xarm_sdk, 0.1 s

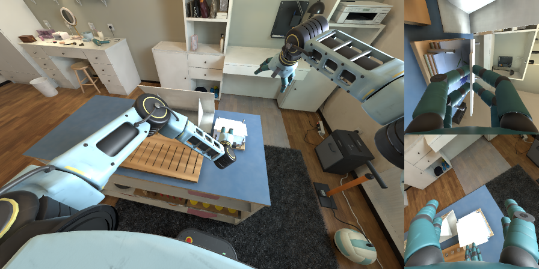R 732 -100 1156, 62 4 -79, -33 -89 -30, 112, tips 19 -66 131, 19 66 131, -19 66 131, -19 -66 131. L 605 38 898, 92 9 -39, 39 -3 92, 0, tips 19 7 130, 19 -8 131, -19 -7 131, -19 7 130. Base. Head 17 50. Camera 129 22 1431, 62 19 -76, 29 -96 0
right.set_servo_cartesian([732.2, -99.7, 1156.1, -158.9, -32.7, -32.1])
right.set_gripper_position(850)
right.move_thumb(18.6, -66.0, 131.1)
right.move_index(18.6, 65.9, 131.1)
right.move_middle(-18.6, 65.8, 131.2)
right.move_ring(-18.6, -65.8, 131.2)
left.set_servo_cartesian([605.3, 38.4, 898.4, 112.9, -3.9, 94.1])
left.set_gripper_position(0)
left.move_thumb(18.9, 6.6, 130.5)
left.move_index(18.6, -7.7, 130.5)
left.move_middle(-18.6, -7.3, 130.5)
left.move_ring(-18.6, 6.9, 130.5)
base.move(0.0, 0.0, 0.0)
head.move(16.9, 49.6)

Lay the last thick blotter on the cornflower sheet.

right.set_servo_cartesian([732.4, -99.6, 1156.0, -159.0, -32.7, -32.0])
right.move_thumb(18.6, -65.8, 131.2)
right.move_index(18.6, 65.7, 131.2)
right.move_middle(-18.6, 65.7, 131.2)
right.move_ring(-18.6, -65.7, 131.2)
left.set_servo_cartesian([602.5, 38.1, 881.7, 114.1, -4.1, 94.5])
left.move_thumb(18.9, -5.5, 124.5)
left.move_index(18.6, 14.9, 117.5)
left.move_middle(-18.6, 14.2, 118.0)
left.move_ring(-18.6, -14.2, 118.5)
base.move(0.0, -0.1, 0.0)
